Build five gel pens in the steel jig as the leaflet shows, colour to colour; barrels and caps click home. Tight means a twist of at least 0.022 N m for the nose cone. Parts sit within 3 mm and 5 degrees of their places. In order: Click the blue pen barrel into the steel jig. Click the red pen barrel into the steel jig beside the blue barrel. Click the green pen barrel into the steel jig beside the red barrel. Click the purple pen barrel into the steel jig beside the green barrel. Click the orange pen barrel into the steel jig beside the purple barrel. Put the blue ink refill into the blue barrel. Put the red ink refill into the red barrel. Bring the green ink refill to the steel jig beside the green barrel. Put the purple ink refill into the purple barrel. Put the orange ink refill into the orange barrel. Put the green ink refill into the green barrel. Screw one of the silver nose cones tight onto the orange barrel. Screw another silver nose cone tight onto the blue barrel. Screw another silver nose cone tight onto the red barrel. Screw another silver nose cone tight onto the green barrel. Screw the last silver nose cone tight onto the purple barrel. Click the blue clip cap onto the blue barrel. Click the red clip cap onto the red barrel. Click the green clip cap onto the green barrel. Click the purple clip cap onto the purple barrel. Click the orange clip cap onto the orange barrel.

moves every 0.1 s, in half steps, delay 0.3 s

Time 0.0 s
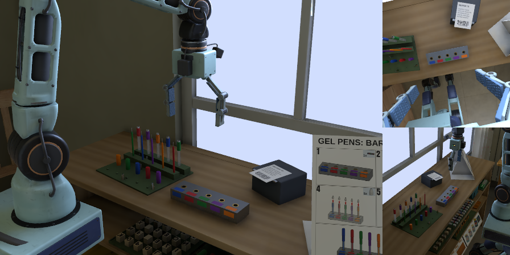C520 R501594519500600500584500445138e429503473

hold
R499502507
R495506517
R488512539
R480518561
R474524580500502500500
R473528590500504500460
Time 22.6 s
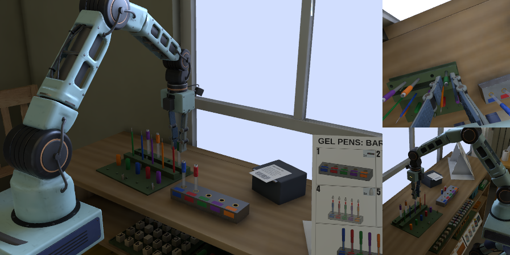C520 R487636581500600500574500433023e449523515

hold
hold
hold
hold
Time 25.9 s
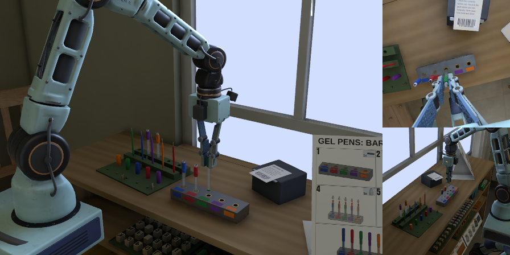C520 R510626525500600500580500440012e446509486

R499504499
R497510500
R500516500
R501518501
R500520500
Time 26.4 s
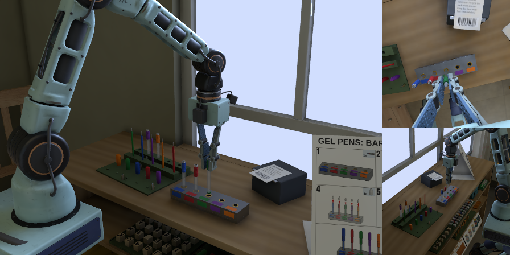C520 R510627525500600500580500440012e447509487

R500522500
R500524500
R500528500
R500528500
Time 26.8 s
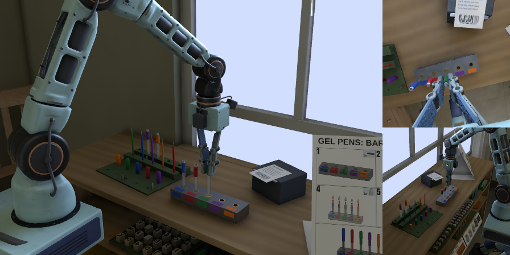C520 R510631525500600500580500440012e449510488

R499534499
R499532499
R497528497
hold
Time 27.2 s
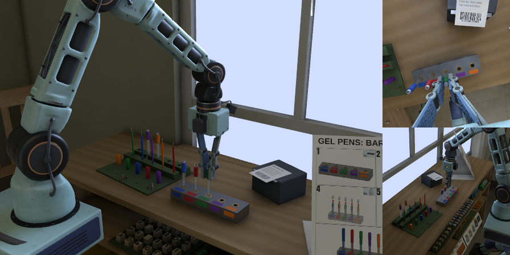C520 R510634525500600500580500440012e450511489

hold
R499514499
R500500500
R500498500
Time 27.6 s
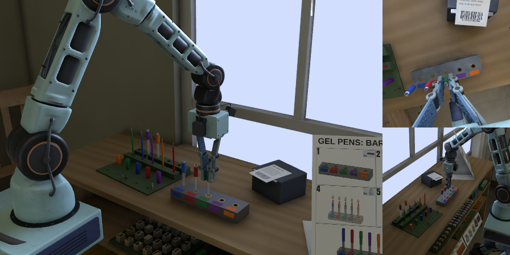C520 R510636525501600501580500440012e451511489

R500498500499500501511
hold
hold
hold
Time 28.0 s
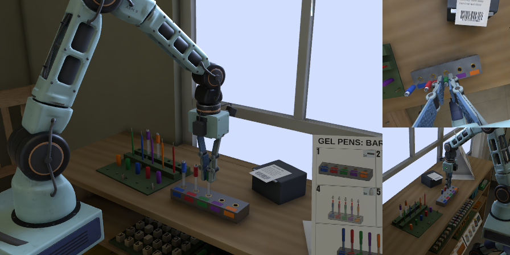C520 R510635525500600500580500440012e451511489

R499496499
R500486500
R500474500
R499456501
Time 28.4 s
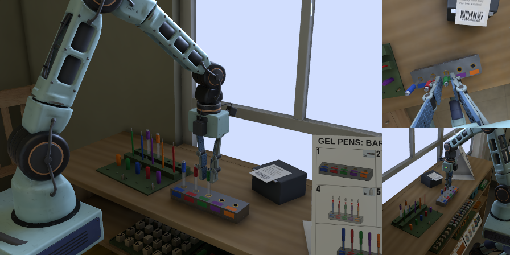C520 R510635525500600500580500440023e451511489

R494440506
R484442526
R470454549
R458470570500502500500
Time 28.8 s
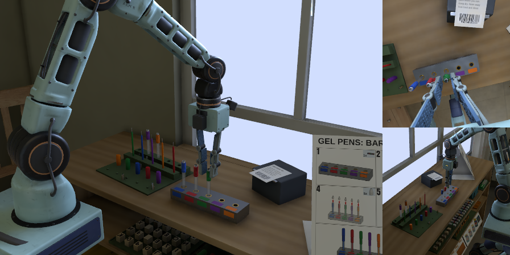C520 R510629525500600500580500440023e448510487

R450482585
R444490591500502500500
R443494592500504500500
R443494592
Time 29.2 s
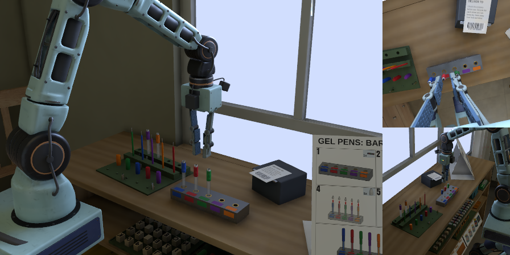C520 R504619535500600500579500439023e443508487

R444496591501502501500
R443496592501504501500
R443500589
R443500592500504500500
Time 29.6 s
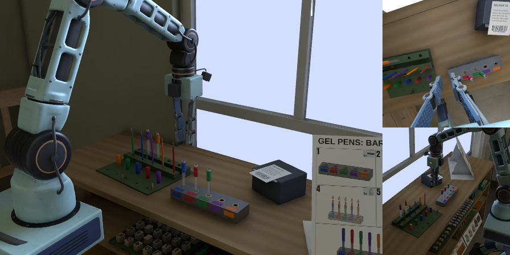C520 R492617554501600500578499437023e441509494

R443500592
R443500592503502500500
R443500592503502500500
R446500589501504501500
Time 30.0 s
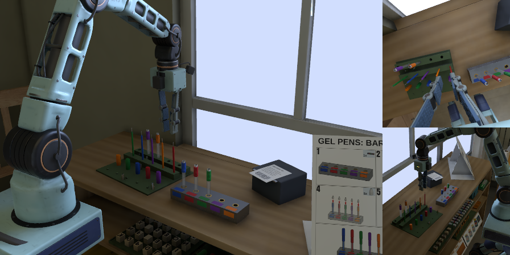C520 R479617574500600499576499435023e440513503

R447504588
R455514573
R466524553
R482528530
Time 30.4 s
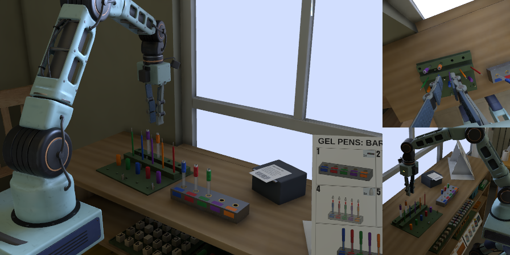C520 R467617594500600499575500434023e439520516

R495526511
R499516501
hold
R500500500
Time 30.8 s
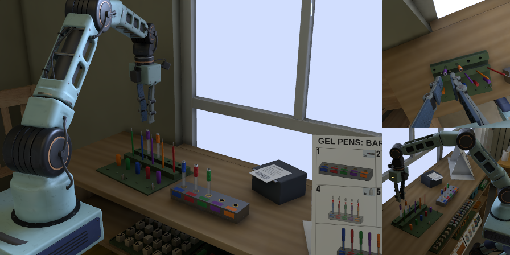C520 R460621606500600499574500433023e438527525

hold
R500502500
R500512500
R501528501
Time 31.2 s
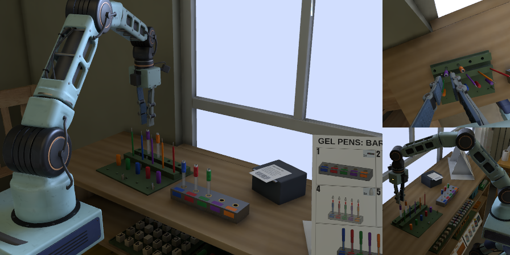C520 R459623606500600500574500433023e438527525

R501548501
R503560500
R500550500
R500530500
